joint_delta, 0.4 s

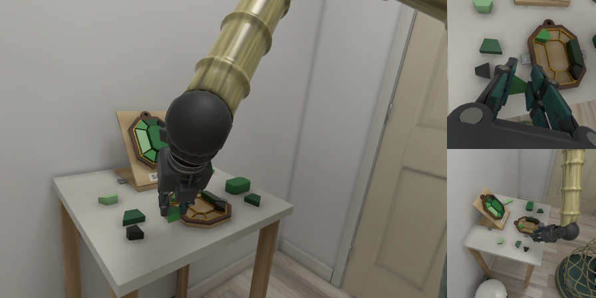R joints 121 -2 50 123 72 70 148, 590 84 82, 56 -24 -79, -39 -92 0, 24. Torso joints 626. Base. Camera 196 348 325, 69 -68 -26, -68 -73 11

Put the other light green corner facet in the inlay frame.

R516552460558355423413476 B500500500
